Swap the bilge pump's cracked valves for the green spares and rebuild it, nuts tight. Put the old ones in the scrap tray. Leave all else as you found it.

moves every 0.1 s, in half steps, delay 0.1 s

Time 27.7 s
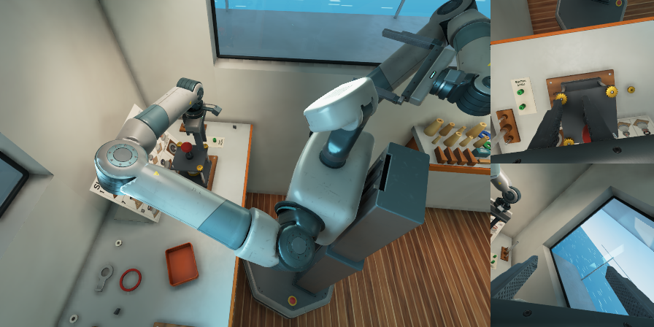C555 R584597404429508570548433557128e655590438 L457696407500600499491499400037e432617328

L501544510
L501524501
hold
hold
hold
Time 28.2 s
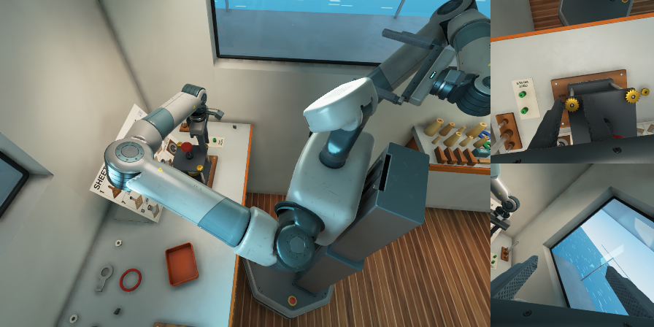C555 R584597404429508570548433557128e656590438 L457704410500600500491500400037e431621330

L500498497500500500463
hold
hold
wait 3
L500498497500454500500
L500498497500408500500e511470500
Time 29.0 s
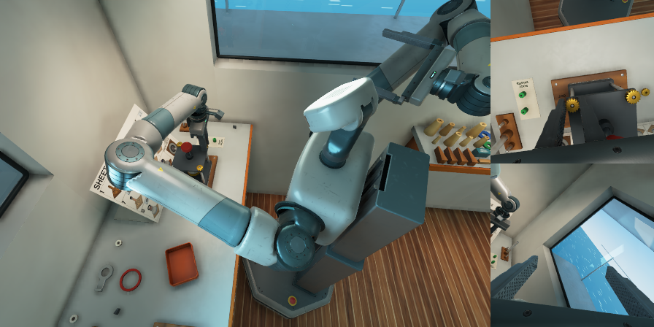C555 R584597404429508570548433557128e656590438 L457704410500600500491500400025e431621330

L500498497500368500500
L500498497500352500500
L500498497500346500500
L500498494500352500511e523456506
L500498494500390500500
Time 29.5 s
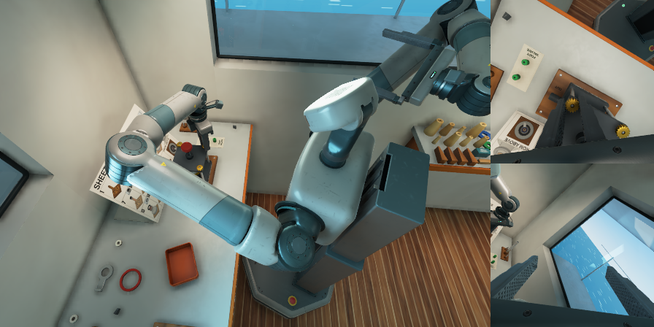C555 R584597404429508570548433557128e656590438 L457704410500600500562500421025e434615331

L500498494500434500500
hold
L503498500
L509498511
L514498525
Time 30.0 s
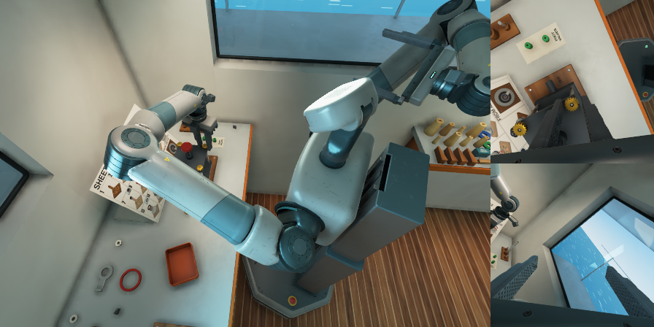C555 R584597404429508570548433557128e655590438 L457704410500600500591500460036e436610331

L519498535
L520498537500500500494
L523498525
L526498508500500500470
L531498480
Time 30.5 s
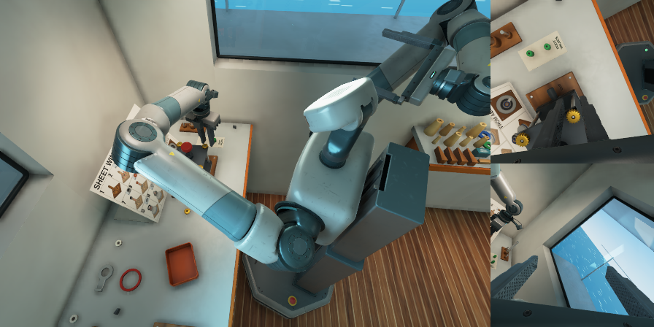C555 R584597404429508570548433557128e655590438 L460704416500600500592500460015e439611337

L532498453
L518498433
L499498426
L471498435
L454498449500500500500e478498448
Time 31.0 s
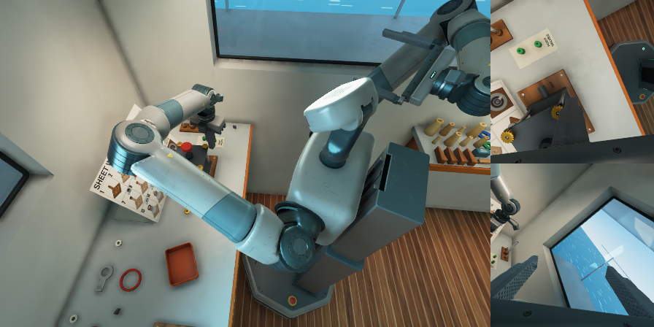C555 R584597404429508570548433557128e655590437 L464704408500600500591500460000e437609332

L457500469
L474500483
hold
L499498496
hold
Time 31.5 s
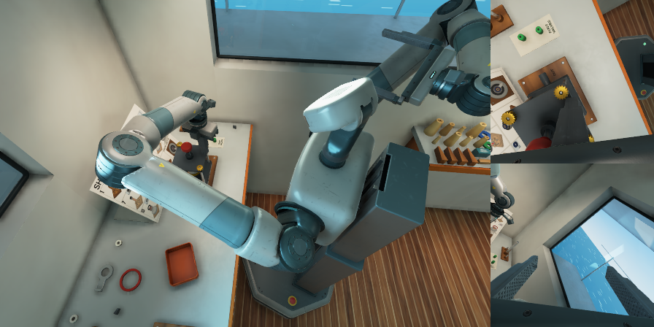C555 R584597404429508570548433557128e656590438 L458704402500600500591500460000e434608325

hold
L500498506
L502498516
L513498527
L524498532
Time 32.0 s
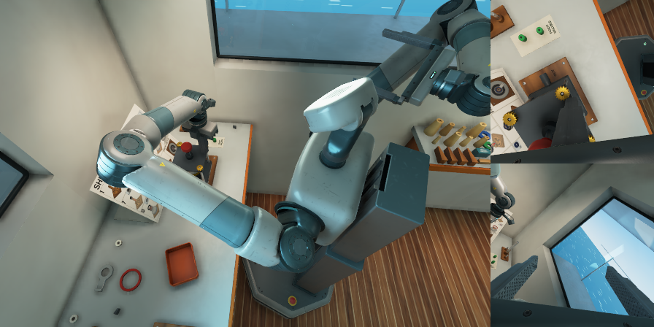C555 R584597404429508570548433557128e655590438 L457704403500600499592500460000e435609326

L530498546
L526498562
L499498566
L471498553
L445498530
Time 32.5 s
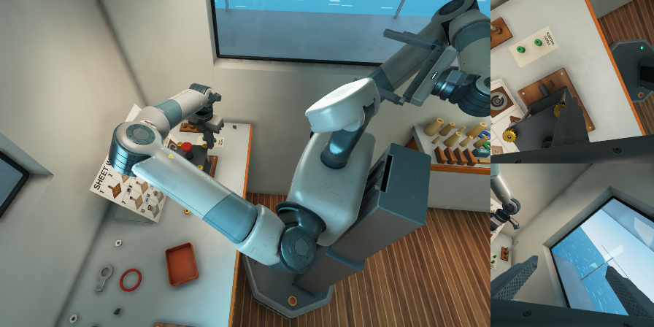C555 R585597404429508570548433557128e656590438 L463703412502600499591498459000e438611335

L431498502
L442498471
L456498448e486490458
L478498431
L511498424
